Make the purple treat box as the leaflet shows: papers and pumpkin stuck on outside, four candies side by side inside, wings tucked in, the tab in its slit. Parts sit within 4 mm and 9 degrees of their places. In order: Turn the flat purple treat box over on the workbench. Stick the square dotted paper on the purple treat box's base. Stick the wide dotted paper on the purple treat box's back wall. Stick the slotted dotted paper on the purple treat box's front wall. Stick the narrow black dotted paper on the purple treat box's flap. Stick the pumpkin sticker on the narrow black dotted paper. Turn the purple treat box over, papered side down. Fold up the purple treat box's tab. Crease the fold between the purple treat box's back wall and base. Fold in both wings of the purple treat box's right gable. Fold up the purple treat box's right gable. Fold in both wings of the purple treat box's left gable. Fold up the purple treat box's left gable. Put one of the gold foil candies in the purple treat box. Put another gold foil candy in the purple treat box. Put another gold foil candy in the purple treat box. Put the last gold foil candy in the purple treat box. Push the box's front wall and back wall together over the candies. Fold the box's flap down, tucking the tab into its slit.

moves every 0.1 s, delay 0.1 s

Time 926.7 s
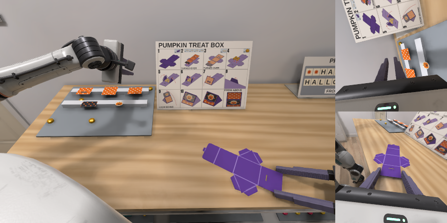C543 R590626303427553543551500586075e606599207 L470583402519557580489582444020e395559308 E531543

L505506510504503497500e511541494
L493510510503500497500e510542488
L480515510502497497500e509542482
L468521508501494498500e508539478
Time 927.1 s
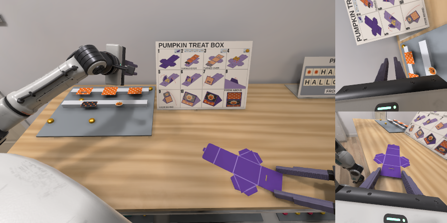C543 R590626303427553543551500586075e606599207 L469587405522553582491584447020e399572305 E531543

L459525505501493500500e506536474
L452528502500491501500e505532472
L448529499498490502500e505528472
L448529495498491502500e504523473
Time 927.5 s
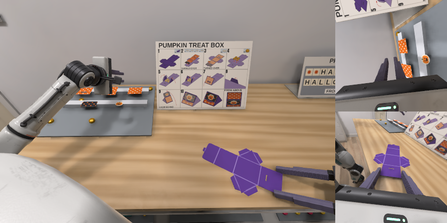C543 R590626303427553543551500586075e606599207 L447599407512554584498584446020e402591291 E531543

L451527492498491503500e503518475
L457523491498492503500e503514479
L466518492498493503500e503510484
L477513493498495502500e502506490
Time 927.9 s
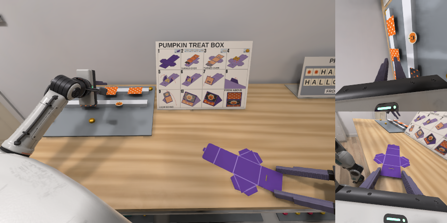C543 R590626303427553543551500586075e606599207 L429610403501556583501583444020e403597281 E531543

L488506496e501503495
hold
hold
hold
hold
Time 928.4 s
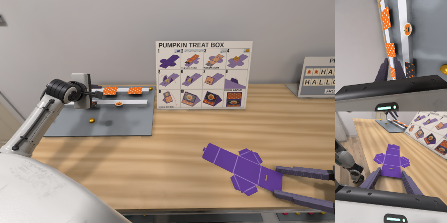C543 R590626303427553543551500586075e606599207 L426611402498557582501582443020e403598280 E531543

L498511507
L495521514
L496522516
L499515515
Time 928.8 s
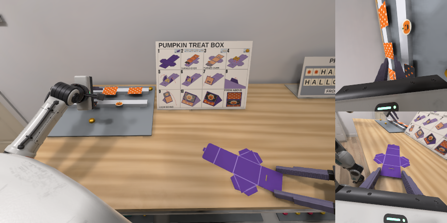C543 R590626303427553543551500586075e606599207 L424618407498557582501582443020e405599282 E531543

L500512515
L500511515
L500506510
L500502503
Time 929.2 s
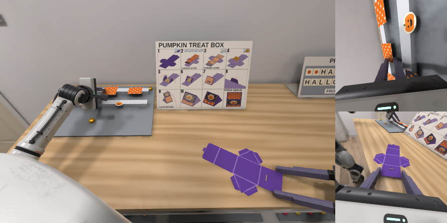C543 R590626303427553543551500586075e606599207 L424622413498557582501582443020e407599285 E531543

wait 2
L500499500500500500480
L500497500
L500496500
L500496500
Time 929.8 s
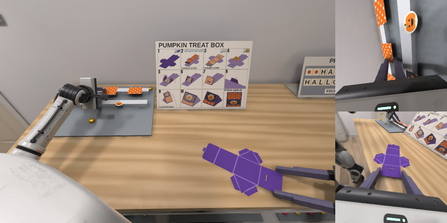C543 R590626303427553543551500586075e606599207 L424622413499557582501582443007e407599286 E531543

L500501500
hold
hold
L500501500499500501500
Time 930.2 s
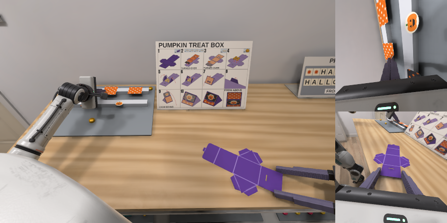C543 R590626303427553543551500586075e606599207 L424621413499557582501582443000e407598286 E531543

L500500500499500505500e498497503
L500499500500500509500
L500499500500500512500
L500498500499500512500
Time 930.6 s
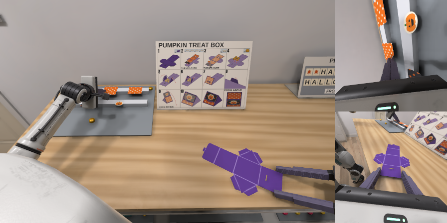C543 R590626303427553543551500586075e606599207 L424620413494557582495582443000e407598287 E531543

L500495500499500508500
L500492500500500502500
L500483500501500493500
L499476500501500486500
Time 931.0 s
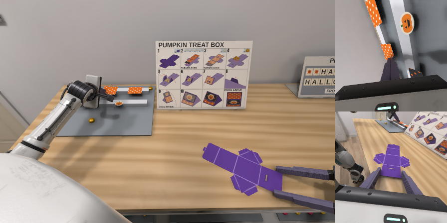C543 R590626303427553543551500586075e606599207 L424618413488557581487580442000e407597289 E531543

L500486500500500489500
L500495501
hold
L500499500
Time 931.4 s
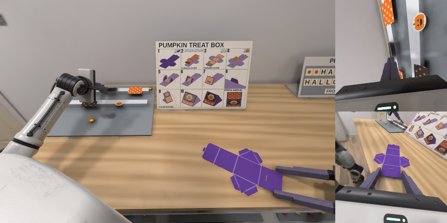C543 R590626303427553543551500586075e606599207 L424613413495558582497582442000e406596289 E531543

L503499497501501500500e497498497
L519496486502507499500e492500487
L537492474504515499500e489503477
L545491467505518500500e488503472
